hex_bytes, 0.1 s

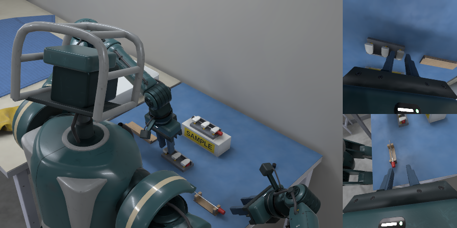R 195 845 767, -51 67 54, 72 -1 69, 34. L 0 864 1026, 13 98 13, -70 0 71, 28. Base. Camera 903, 1 58 81, 100 -2 0

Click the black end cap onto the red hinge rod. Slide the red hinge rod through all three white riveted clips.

800800800800800800B067AF7CC73080F7E281BBDE800800800
